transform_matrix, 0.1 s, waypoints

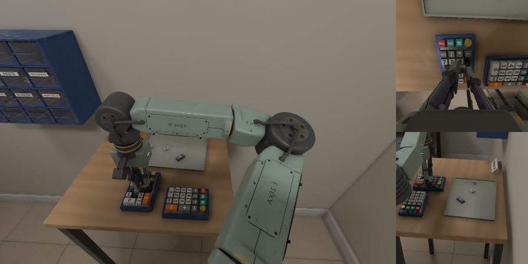R 569 131 72, 1 -1 -100, -18 -98 1, 15. Base. Camera 242 -8 510, 78 -8 -62, -10 -100 0
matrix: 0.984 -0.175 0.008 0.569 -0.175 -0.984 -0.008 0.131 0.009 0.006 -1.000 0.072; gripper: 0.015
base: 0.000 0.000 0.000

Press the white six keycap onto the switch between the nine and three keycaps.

matrix: 0.990 -0.144 0.001 0.564 -0.144 -0.990 0.002 0.136 0.001 -0.002 -1.000 0.068; gripper: 0.010
